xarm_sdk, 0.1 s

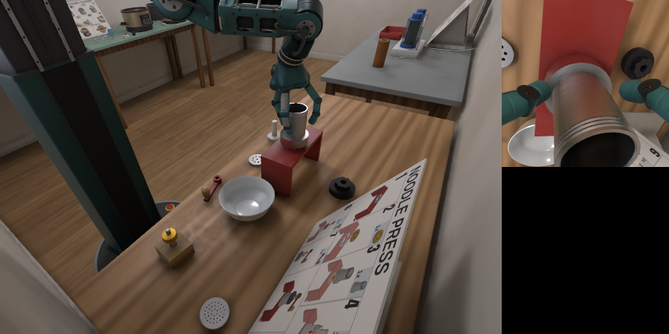R 573 176 173, 22 -11 -97, 88 -42 25, 72, tips 0 -44 152, 38 22 153, -39 22 152. Base. Camera 766 -405 526, -38 67 -64, 88 46 -5
arm.set_servo_cartesian([573.0, 176.5, 173.0, 165.7, 0.0, 64.6])
arm.set_gripper_position(415)
arm.move_thumb(0.0, -44.0, 152.2)
arm.move_index(38.3, 22.1, 152.5)
arm.move_middle(-38.8, 22.4, 152.5)
base.move(0.0, 0.0, 0.0)

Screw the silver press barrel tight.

arm.set_servo_cartesian([573.1, 177.3, 173.7, 165.7, 0.0, 93.0])
arm.set_gripper_position(417)
arm.move_thumb(0.0, -43.9, 152.2)
arm.move_index(38.9, 22.8, 152.6)
arm.move_middle(-38.7, 22.2, 152.5)
